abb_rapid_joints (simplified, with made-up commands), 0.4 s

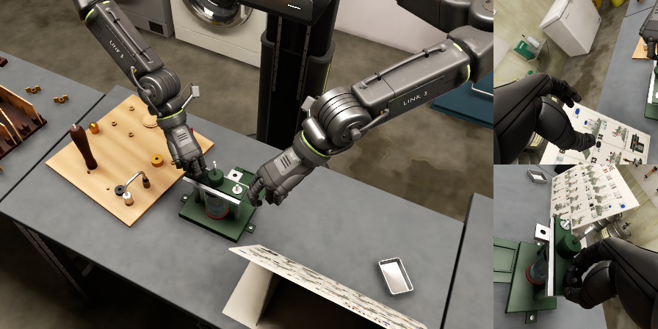R joints 93 29 -124 103 62 -24 34, 485 -20 169, -1 0 -100, 52 85 -1, 18, tips 10 25 103, 21 55 104, 6 57 105, -8 34 48, -18 34 44. L joints 113 54 -122 101 99 -38 3, 559 205 320, 0 0 -100, -76 64 0, 50, tips 12 -8 104, 20 -70 106, 5 -71 105, -8 -34 56, -18 -33 50. Torso joints 805. Base. Camera 964 340 985, -53 -25 -81, -45 89 2
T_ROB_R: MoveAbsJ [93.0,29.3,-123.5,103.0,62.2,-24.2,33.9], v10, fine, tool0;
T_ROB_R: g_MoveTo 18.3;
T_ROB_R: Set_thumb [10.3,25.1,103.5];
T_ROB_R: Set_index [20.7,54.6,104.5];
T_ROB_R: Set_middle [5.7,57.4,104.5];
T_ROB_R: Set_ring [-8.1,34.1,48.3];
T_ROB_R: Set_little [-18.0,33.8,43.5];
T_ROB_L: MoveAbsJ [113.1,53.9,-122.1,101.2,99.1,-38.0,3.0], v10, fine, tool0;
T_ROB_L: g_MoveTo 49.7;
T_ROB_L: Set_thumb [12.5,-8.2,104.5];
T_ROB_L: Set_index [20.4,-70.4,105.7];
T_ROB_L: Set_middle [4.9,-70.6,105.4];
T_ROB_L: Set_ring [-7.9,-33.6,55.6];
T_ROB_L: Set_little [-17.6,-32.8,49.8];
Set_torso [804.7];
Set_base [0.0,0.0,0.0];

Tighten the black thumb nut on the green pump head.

T_ROB_R: MoveAbsJ [90.8,30.3,-120.7,104.0,55.0,-28.2,41.7], v30, fine, tool0;
T_ROB_R: g_MoveTo 3.6;
T_ROB_R: Set_thumb [15.8,48.0,94.5];
T_ROB_R: Set_index [18.8,45.1,101.5];
T_ROB_R: Set_middle [4.9,45.7,100.2];
T_ROB_R: Set_ring [-8.2,34.2,48.2];
T_ROB_R: Set_little [-18.0,34.8,42.6];
T_ROB_L: g_MoveTo 49.6;
T_ROB_L: Set_thumb [12.6,-8.1,104.4];
T_ROB_L: Set_index [20.3,-69.8,105.7];
T_ROB_L: Set_middle [4.9,-70.8,105.5];
T_ROB_L: Set_ring [-8.0,-33.6,55.7];
T_ROB_L: Set_little [-17.4,-32.4,49.5];
Set_base [0.0,-0.1,0.0];
